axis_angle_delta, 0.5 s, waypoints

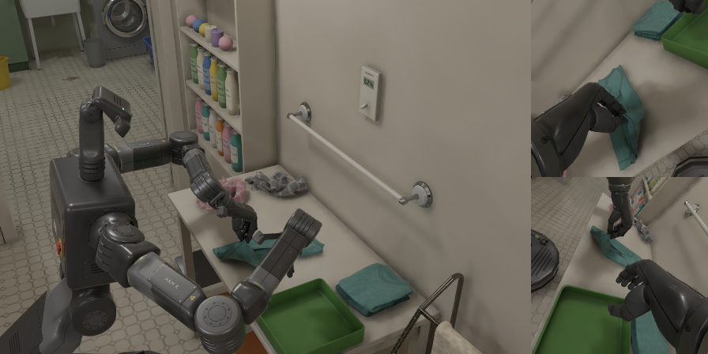R 464 -289 893, 0 0 -100, 26 96 0, 44, tips 15 17 124, 21 77 125, 4 77 126, -13 77 122, -27 79 109. L 443 -56 835, -2 0 -100, -99 14 2, 0, tips 12 -41 124, 20 -53 126, 5 -51 125, -13 -47 122, -28 -49 110. Base. Camera -72 -1310 1841, 37 78 -50, 90 -44 -2

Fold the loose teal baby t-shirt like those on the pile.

right position: 0.0 0.0 0.0; gripper: 4.5; thumb: 0.0 0.0 0.0; index: 0.0 0.0 0.0; middle: 0.0 -0.1 0.0; ring: 0.0 0.0 0.0; little: 0.0 0.0 0.0
left position: -3.3 -3.5 -3.0; rotation: 0.35 -0.94 0.02 0.9; thumb: 0.8 -3.1 -1.6; index: 0.0 2.0 -0.9; middle: 0.0 0.7 -0.3; ring: 0.0 0.0 0.0; little: 0.0 0.0 0.0
base: 0.0 0.0 0.0
